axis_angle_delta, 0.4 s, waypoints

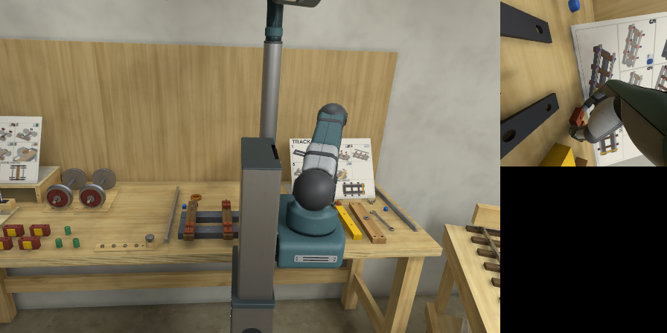R 294 614 16, 55 17 -82, -30 95 0, 20, tips 15 22 124, 15 71 125, 7 43 74. Base. Camera -156 -879 781, 4 93 -37, 100 -3 4

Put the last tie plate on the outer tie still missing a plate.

position: 0.0 0.0 0.0; rotation: 0.28 0.65 0.71 0.1; gripper: 0.1; thumb: 0.0 0.8 -0.1; index: 0.1 -1.0 -0.2; middle: 0.0 0.0 0.0
base: 0.0 0.0 0.0
